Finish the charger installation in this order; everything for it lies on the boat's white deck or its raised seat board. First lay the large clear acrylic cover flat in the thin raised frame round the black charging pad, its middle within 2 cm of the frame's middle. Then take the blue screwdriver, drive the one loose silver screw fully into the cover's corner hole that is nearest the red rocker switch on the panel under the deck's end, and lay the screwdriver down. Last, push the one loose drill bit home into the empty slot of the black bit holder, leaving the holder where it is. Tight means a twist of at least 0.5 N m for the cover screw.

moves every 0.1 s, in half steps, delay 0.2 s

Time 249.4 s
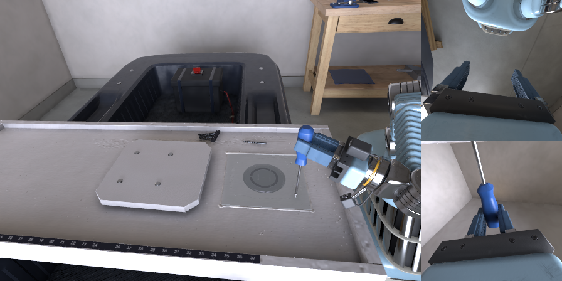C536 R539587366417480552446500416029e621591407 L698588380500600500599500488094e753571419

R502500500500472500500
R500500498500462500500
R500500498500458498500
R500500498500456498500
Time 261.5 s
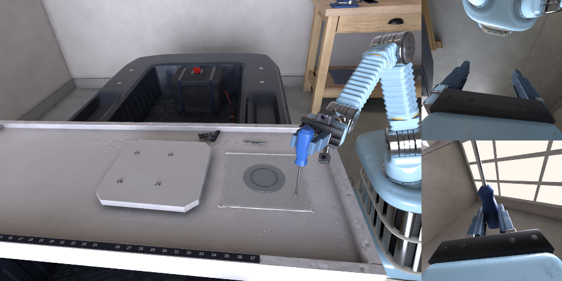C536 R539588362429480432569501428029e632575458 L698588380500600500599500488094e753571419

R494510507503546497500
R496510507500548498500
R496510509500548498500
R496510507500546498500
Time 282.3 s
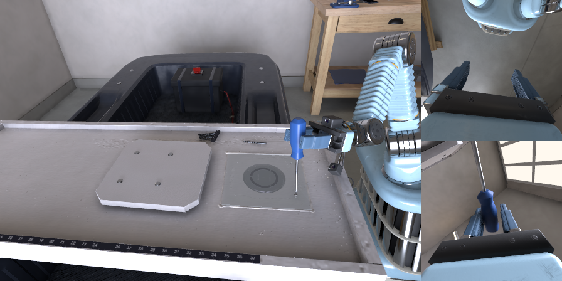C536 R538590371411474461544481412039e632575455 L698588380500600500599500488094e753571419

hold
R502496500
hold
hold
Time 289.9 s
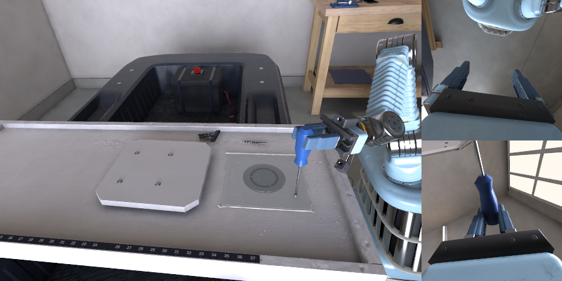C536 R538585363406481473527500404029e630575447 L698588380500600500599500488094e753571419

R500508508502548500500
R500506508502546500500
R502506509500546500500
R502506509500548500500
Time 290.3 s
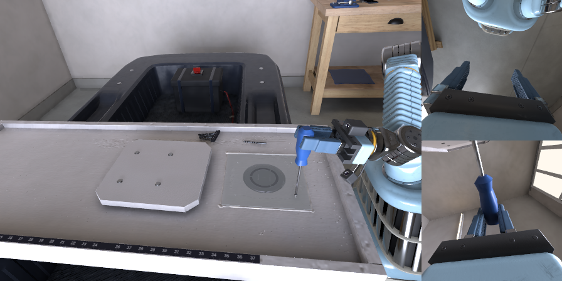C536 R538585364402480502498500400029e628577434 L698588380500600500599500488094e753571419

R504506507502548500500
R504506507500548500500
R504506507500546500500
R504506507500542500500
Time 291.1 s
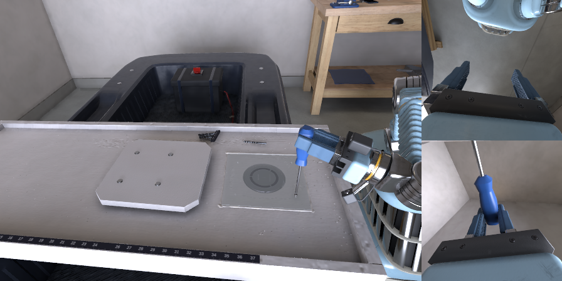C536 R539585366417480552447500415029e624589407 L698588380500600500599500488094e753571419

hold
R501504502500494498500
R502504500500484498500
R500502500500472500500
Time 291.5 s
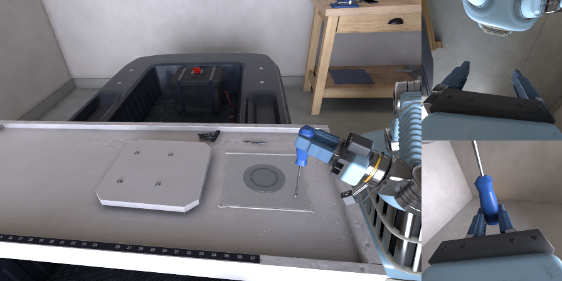C536 R539585366417480551448500415029e624589407 L698588380500600500599500488094e753571419

R500502500500464498500
R498502500500458498500
R500502498500458498500
R501502496502456499500
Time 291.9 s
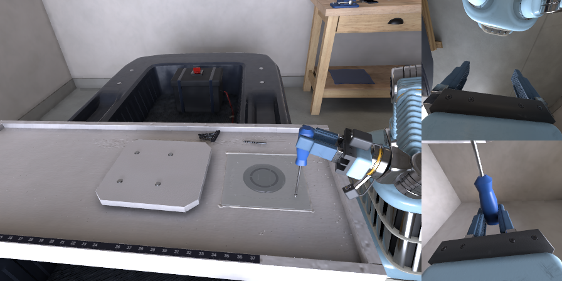C536 R539585366407480530470499405029e626582420 L698588380500600500599500488094e753571419

R501502496502456499500
R500502498502454499500
R501502496502454499500
R501502496502454499500
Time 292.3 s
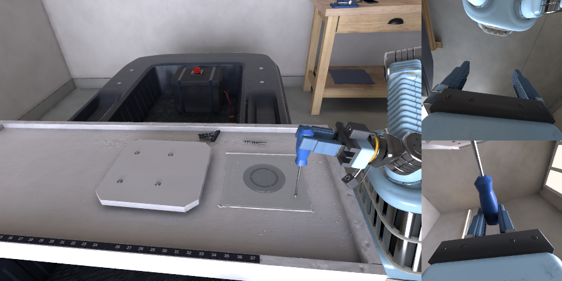C536 R538585365402480500500499400029e628577435 L698588380500600500599500488094e753571419

R503502495502454499500
R503502497502452499500
R503502497502452499500
R503502497502454499500
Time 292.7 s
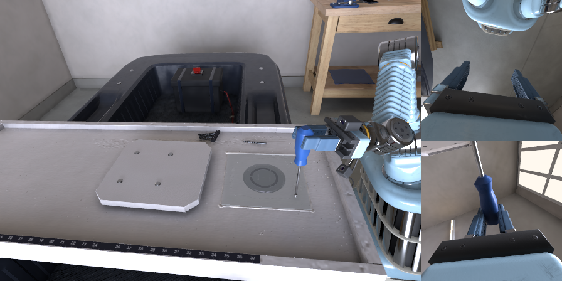C536 R538585363407479470531499405029e631575448 L698588380500600500599500488094e753571419

R505502497504454499500
R505502495504454499500
R507502498504454499500
R507502498504454499500
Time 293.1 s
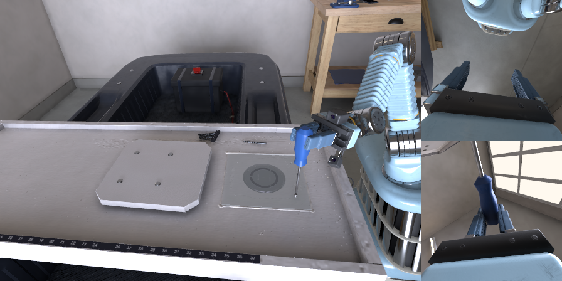C536 R539585362421479442559499419028e632575457 L698588380500600500599500488094e753571419

R506502500502454499500
R506500500504454501500
R507500498504454501500
R507500498503454503500
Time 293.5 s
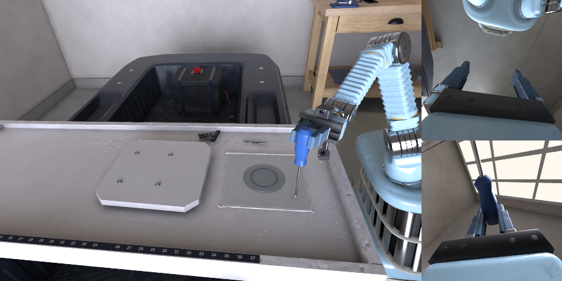C536 R539585362443480421581499442028e630576461 L698588380500600500599500488094e753571419

R509500498503454503500
R509500498503454503500
R509500498503454503500
R509500498501452502500
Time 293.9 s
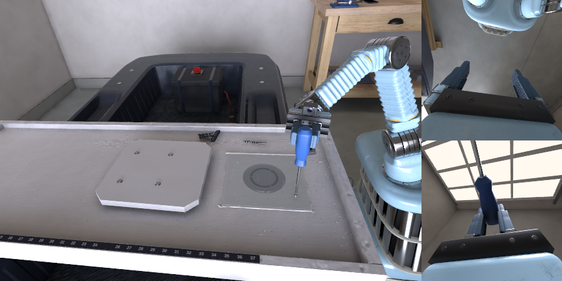C536 R540585361470480407595499470028e627577452 L698588380500600500599500488094e753571419

R509500498501454502500
R508500500501460502500
R506498500500470502500
R504500501500482502500
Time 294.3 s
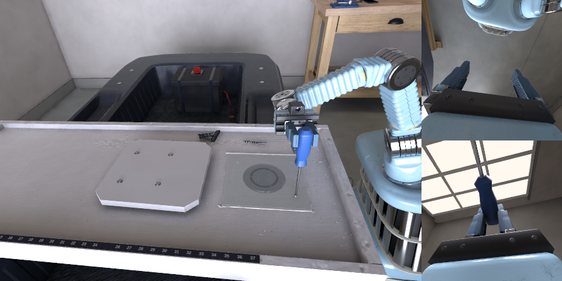C536 R541585361499480402600499500028e620582431 L698588380500600500599500488094e753571419

hold
hold
hold
R502502500501506502500
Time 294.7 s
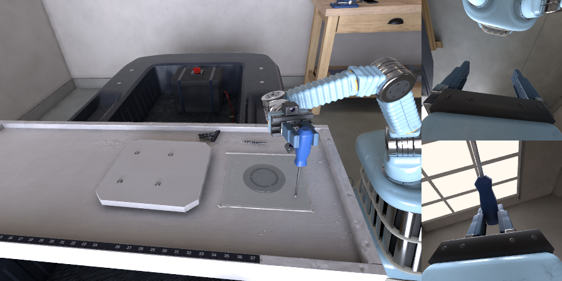C536 R541585361506480402600499507028e616585427 L698588380500600500599500488094e753571419

R502504500501516502500
R500506500503528503500
R498506501504536501500
R495506505504542501500
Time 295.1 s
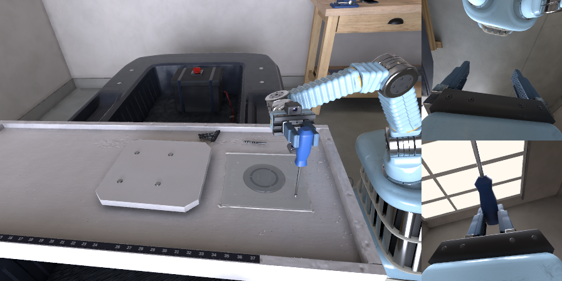C536 R541585361496480402600500496028e621581432 L698588380500600500599500488094e753571419

R494508507504542501500
R494508507504542501500
R494508507504544499500
R494508507504544499500
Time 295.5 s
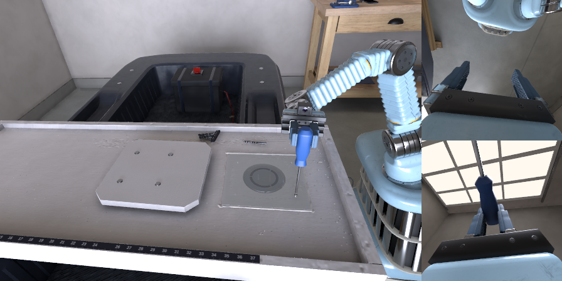C536 R540585361469480407595500468029e626577453 L698588380500600500599500488094e753571419

R497510505504544499500
R497510505504544499500
R497510505504544499500
R495510505504546499500
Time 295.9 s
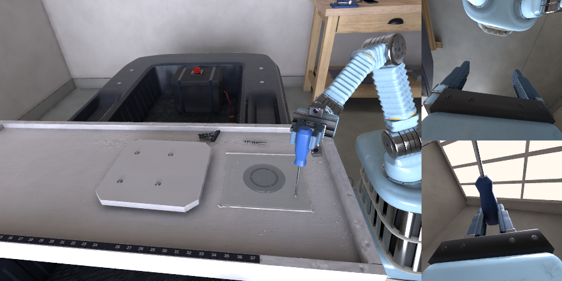C536 R539585362444480420582500442029e629577462 L698588380500600500599500488094e753571419

R495510505504546499500
R496510507502546499500
R496510507502546499500
R496510507502546500500
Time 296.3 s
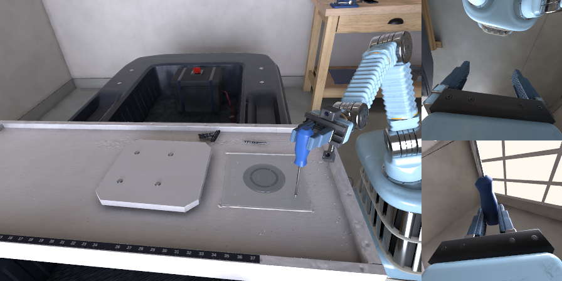C536 R539585362423481439562500421029e632575459 L698588380500600500599500488094e753571419

R496510507502546500500
R496510507502546500500
R496510507502546499500
R498510510502546499500
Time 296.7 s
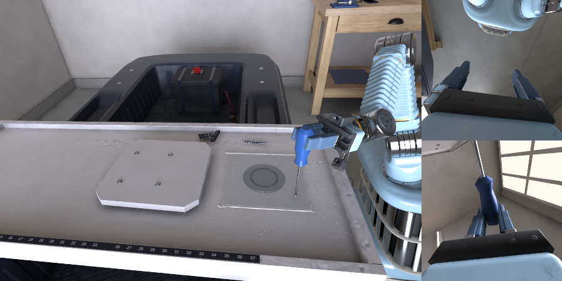C536 R539585363409480464537500407029e631575451 L698588380500600500599500488094e753571419

R499508510502548499500
R500508508502548500500
R502508509502546500500
R502508509502546500500
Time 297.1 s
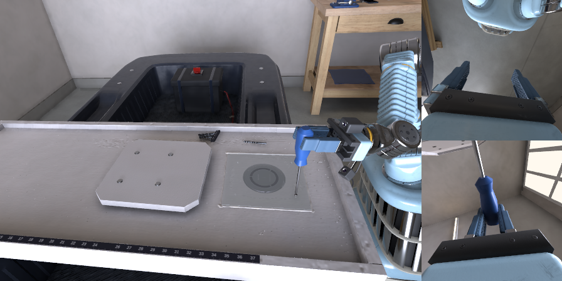C536 R538585364402481493508500400029e629576439 L698588380500600500599500488094e753571419

R502508509500546498500
R504508507502548499500
R504508507502546499500
R504508507502546499500
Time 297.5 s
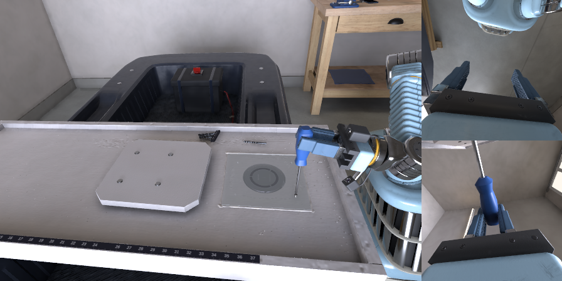C536 R538585365404481521478500402029e627580424 L698588380500600500599500488094e753571419

R504508507500544498500
R505508505500540498500
R505508505500532498500
R505508503502520499500
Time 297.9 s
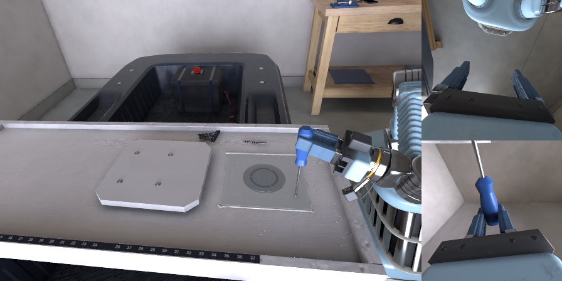C536 R539585366414481547452500412029e625587410 L698588380500600500599500488094e753571419

hold
hold
R501508502500504498500
hold
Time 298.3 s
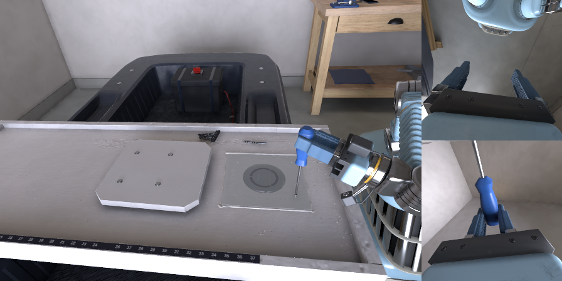C536 R539585366418480553446500416029e624590406 L698588380500600500599500488094e753571419

hold
R501506502500494498500
R501504502500484498500
R500502500500472498500
R500502500502464499500
R500500498502460499500
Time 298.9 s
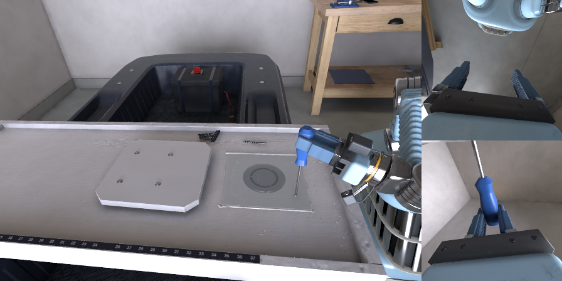C536 R539585366413480546453499411029e625586412 L698588380500600500599500488094e753571419

R500500498502458499500
R500500498502456499500
R500502498500456498500
R500502498502456499500
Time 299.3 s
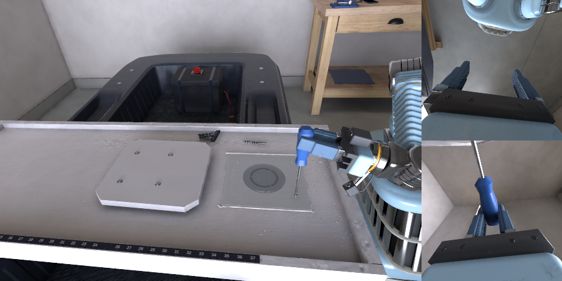C536 R539585365404480519481499402029e627579428 L698588380500600500599500488094e753571419

R501502496502454499500
R503502497502454499500
R503502497502454499500
R503502497502454499500
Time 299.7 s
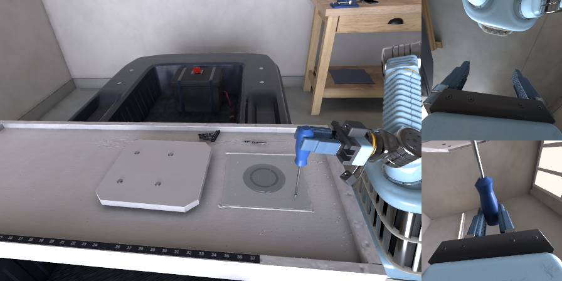C536 R538585364403479488512499401029e629576442 L698588380500600500599500488094e753571419

R503502497502454499500
R505502497504454499500
R505502497504454499500
R505502497504452499500
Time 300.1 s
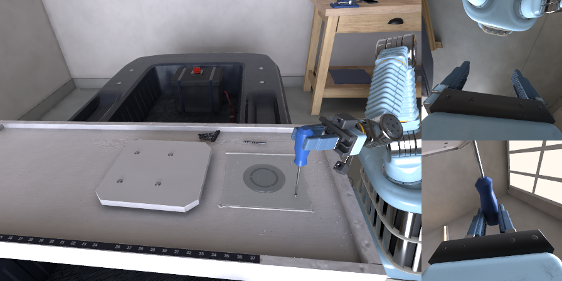C536 R538585363411479459542499409029e632575453 L698588380500600500599500488094e753571419

R505502497504454499500
R505500497504454499500
R507500498504454499500
R506500500502454500500
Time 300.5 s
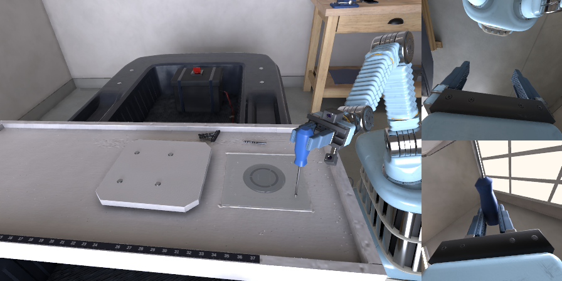C536 R539585362428479433568499427029e632576460 L698588380500600500599500488094e753571419

R506500500502454500500
R506500500504454501500
R509500498503454503500
R509500498503454503500
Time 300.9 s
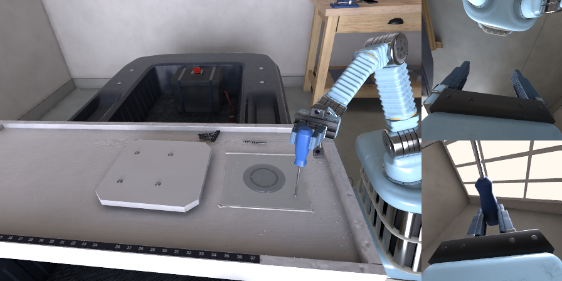C536 R540585362453480414588499452028e628577459 L698588380500600500599500488094e753571419

R509500498503454503500
R508498500501456502500
R508498500501456502500
R506498500501460502500
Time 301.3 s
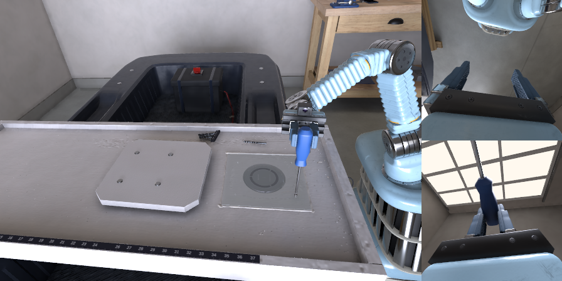C536 R541585361482480404598499482028e624578440 L698588380500600500599500488094e753571419

R506498500501468502500
R504498501500482502500
hold
hold
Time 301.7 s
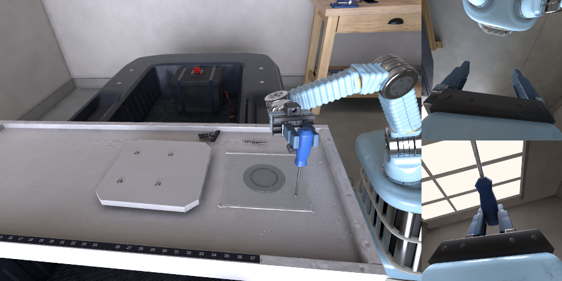C536 R541585361506480402600499506028e616585427 L698588380500600500599500488094e754571419

R504498501
hold
R502500500500504502500
R500502500501512502500
R500504500501524502500
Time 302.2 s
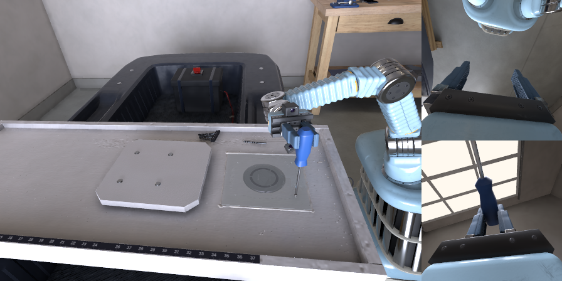C536 R542585361507480402600499507028e617585427 L698588380500600500599500488094e753571419

R498506501503534503500
R497506503504540501500
R494508507504542499500
R492508506502544499500
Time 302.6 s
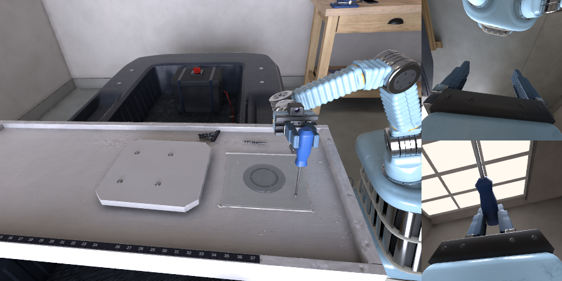C536 R541585361490480403599500490029e624578438 L698588380500600500599500488094e753571419

R492508506504546499500
R494508507504544499500
R496510507504544501500
R497510505504544501500
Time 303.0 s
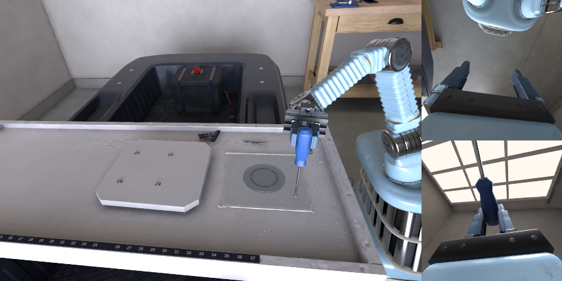C536 R540586361462480410592500461029e626578460 L698588380500600500599500488094e753571419

R497510505504546499500
R495510505504546499500
R495512505504546499500
R495512505502546499500
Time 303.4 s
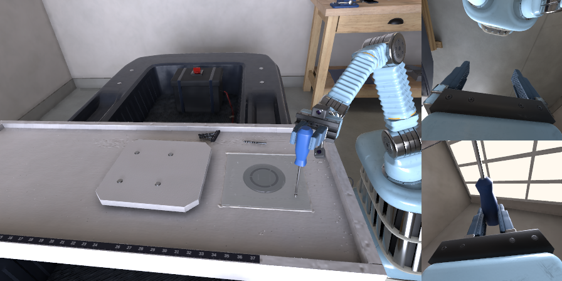C536 R539586362438480424577500437029e630577462 L698588380500600500599500488094e753571419

R495512505502546499500
R496510507502546499500
R496510507502546499500
R496510507502546500500
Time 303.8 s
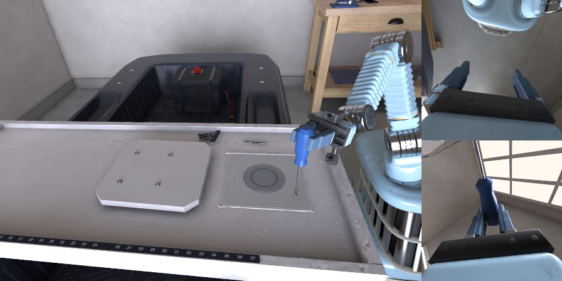C536 R539586363418481445556500417029e632575456 L698588380500600500599500488094e753571419

R498510508502546500500
R498510508502546499500
R498508510502546499500
R500508508502546499500
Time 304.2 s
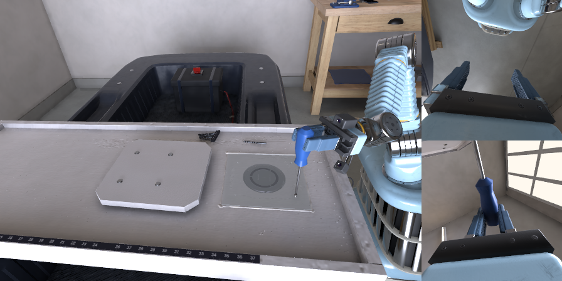C536 R539586364406480471529500404029e630575447 L698588380500600500599500488094e753571419

R500508508502546500500
R502508509502546500500
R502508509500546500500
R504508509500548498500
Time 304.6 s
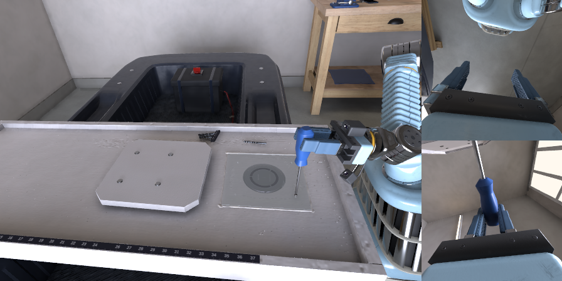C536 R539586364402481499501500400029e628577434 L698588380500600500599500488094e753571419

R504508507502546499500
R504508507502546499500
R504508507502546499500
R504508507500544498500
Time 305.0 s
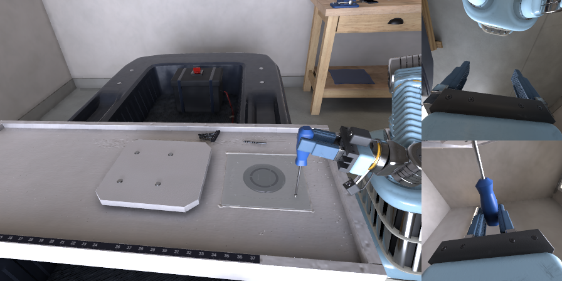C536 R539586365406480528472500404029e626582419 L698588380500600500599500488094e753571419

R505508505500536498500
R505508505500526498500
hold
hold
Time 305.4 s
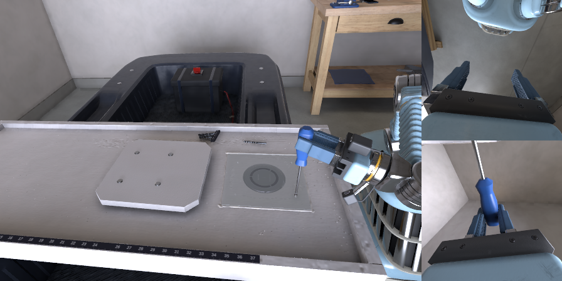C536 R539586366416481551448500414029e625589407 L698588380500600500599500488094e753571419

R501508502502504499500
hold
hold
R501506502500496498500
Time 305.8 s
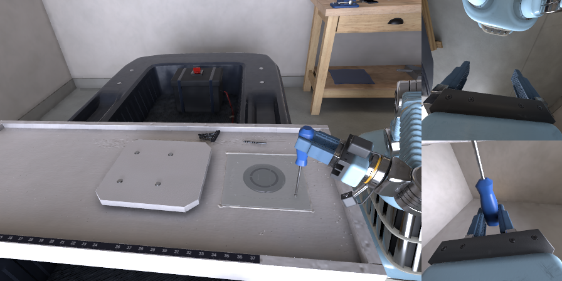C536 R539586366417480553446500416029e625590406 L698588380500600500599500488094e753571419

R502504500500486498500
R500502500500472498500
R500502500500462498500
R500500500500458498500
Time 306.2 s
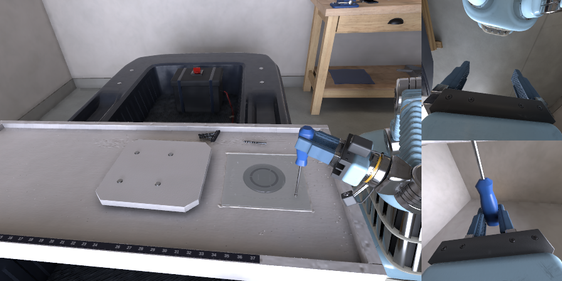C536 R539586366414480546453499412029e626586412 L698588380500600500599500488094e753571419

R500500498502456499500
R501500496502456499500
R501500496502456499500
R501500496502456499500
